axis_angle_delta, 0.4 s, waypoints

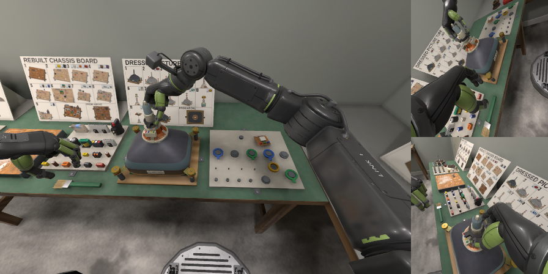R 471 188 210, -39 34 -86, 70 71 -3, 25, tips 15 17 125, 15 71 125, 7 44 68, -10 41 60, -22 41 54. L 305 390 169, 1 1 -100, -70 71 0, 41, tips 15 -19 124, 24 -75 125, 7 -75 125, -10 -40 66, -22 -40 59. Base. Head 2 47. Camera 101 5 523, 68 2 -73, 3 -100 0

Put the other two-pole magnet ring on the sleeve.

right position: 0.0 0.0 -0.1; gripper: 2.3; thumb: 0.0 0.0 0.0; index: 0.0 -0.2 0.0; middle: 0.0 0.0 0.0; ring: 0.0 0.0 0.0; little: 0.1 0.0 -0.1
left position: 0.0 0.0 0.0; thumb: 0.0 0.0 0.0; index: 0.0 0.0 0.0; middle: 0.0 0.0 0.0; ring: 0.0 0.0 0.0; little: 0.0 0.0 0.0
base: 0.0 0.0 0.0
